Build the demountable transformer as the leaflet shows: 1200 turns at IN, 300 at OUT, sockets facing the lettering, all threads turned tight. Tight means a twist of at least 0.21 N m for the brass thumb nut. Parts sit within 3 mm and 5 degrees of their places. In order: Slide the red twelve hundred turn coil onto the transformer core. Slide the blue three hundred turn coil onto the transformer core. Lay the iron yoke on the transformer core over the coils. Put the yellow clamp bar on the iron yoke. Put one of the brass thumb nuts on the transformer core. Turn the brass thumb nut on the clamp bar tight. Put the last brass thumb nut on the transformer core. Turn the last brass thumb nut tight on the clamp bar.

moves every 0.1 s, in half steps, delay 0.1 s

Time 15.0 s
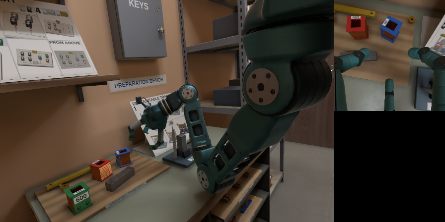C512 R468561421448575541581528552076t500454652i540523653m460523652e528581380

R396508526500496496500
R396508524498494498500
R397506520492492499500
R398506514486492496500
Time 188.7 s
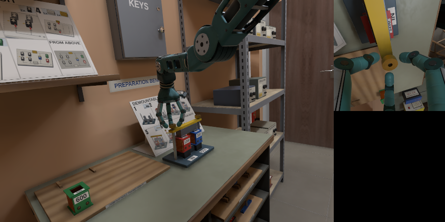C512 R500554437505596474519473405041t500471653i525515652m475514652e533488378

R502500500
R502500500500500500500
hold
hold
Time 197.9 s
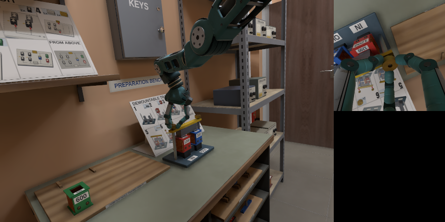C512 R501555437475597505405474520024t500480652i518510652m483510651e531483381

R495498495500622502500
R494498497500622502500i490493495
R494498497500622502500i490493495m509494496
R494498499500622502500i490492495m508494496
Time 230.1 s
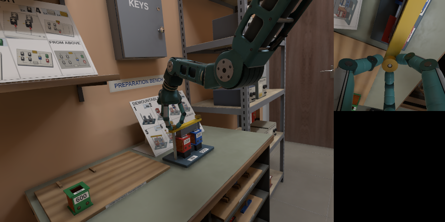C512 R500556437500600500561500421028t500478652i520511652m481511651e542505365

Ri505503500
Rt500497500
Rt500499500
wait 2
R500488498511500507500t500494500i505503500m494503500
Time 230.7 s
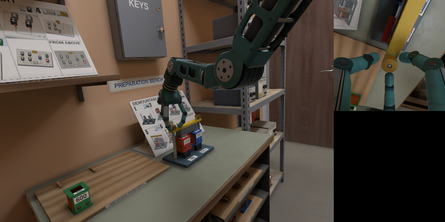C512 R500556437500600500561500421041t500471652i525515652m475514652e542505365

R500476498523500513500t500488500i510506500m490506500
R503474494528500518500t500484500i514508500m486508500
R503474492530500518500t500486500i513507500m487507500
R510472487532500520500t500492500
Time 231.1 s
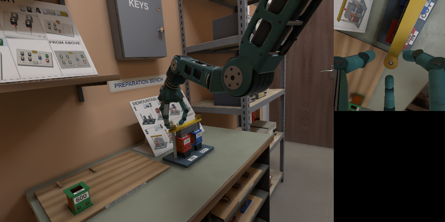C512 R500553437494599511561512422056t500463652i531518653m469518652e546510359

R513468479532500520500
R517466474532500520500
R518466472532500518500
R518468472532500518500
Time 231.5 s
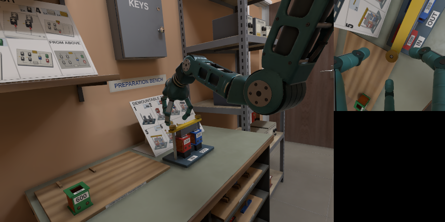C512 R502545434479591536557541429079t500452652i541524653m459524652e554518345

R516468472530500518500
R515468474530500520500
R515468474532500520500
R515468474532500518500
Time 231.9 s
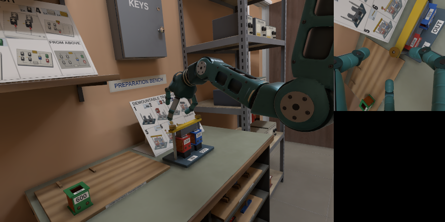C512 R505537428468577555550563441079t500452652i542524653m458524652e562523330

R515470476530500518500
R510480485519500512500
hold
R500500500
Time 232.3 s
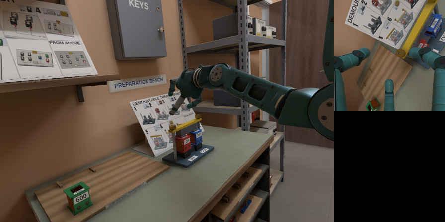C512 R508531424460561569542579455079t500452652i542524653m458524652e568524319

hold
hold
R500500500
hold
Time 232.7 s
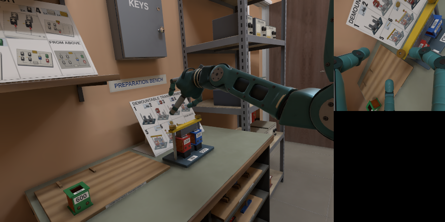C512 R507531424460560569541579455079t500452652i542524653m458524652e568524319

hold
hold
hold
hold
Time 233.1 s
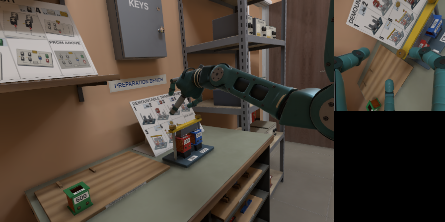C512 R508531424460560569542579455079t500452652i542524653m458524652e568524319

hold
hold
hold
hold
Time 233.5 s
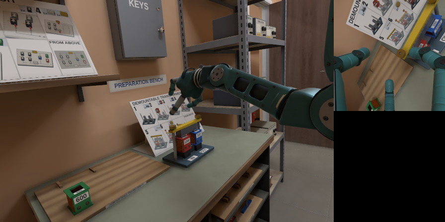C512 R508531424460560569542579455079t500452652i542524653m458524652e568524319

hold
hold
hold
hold
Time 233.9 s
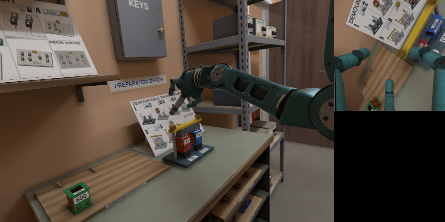C512 R508531424460560569542579455079t500452652i542524653m458524652e568524319

done
